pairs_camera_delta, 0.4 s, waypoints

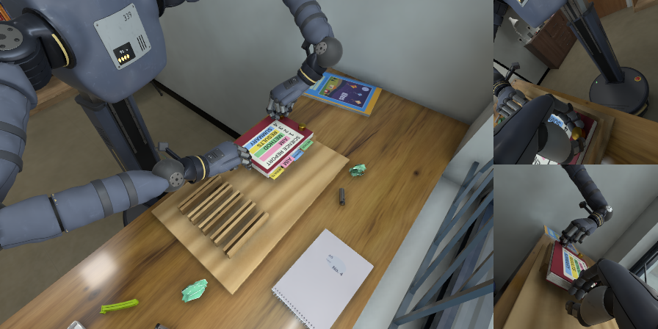R -25 -4 750, 42 30 86, 68 -73 -8, 8, tips 15 35 124, 21 58 125, 4 58 125, -12 59 122, -28 61 109. L 109 -159 839, 3 63 78, 98 -17 10, 13, tips 14 -33 124, 24 -60 124, 6 -62 125, -10 -43 56, -22 -42 51. Camera 630, -3 -62 -78

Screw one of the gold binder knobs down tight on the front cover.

R: position x=-1 y=+0 z=+1 rotation rx=-0.2 ry=+0.2 rz=+0.7 grip=+1 thumb thumb_x=+0 thumb_y=+1 thumb_z=+0 index index_x=+0 index_y=+0 index_z=+0 middle middle_x=+0 middle_y=+1 middle_z=+1 little little_x=+0 little_y=+0 little_z=+0 | L: position x=-2 y=+0 z=-1 rotation rx=+1.8 ry=+31.0 rz=+38.6 grip=-13 thumb thumb_x=-1 thumb_y=-13 thumb_z=-4 index index_x=-1 index_y=+5 index_z=-1 middle middle_x=+0 middle_y=+6 middle_z=-2 ring ring_x=+0 ring_y=+1 ring_z=+0 little little_x=+1 little_y=+0 little_z=+0
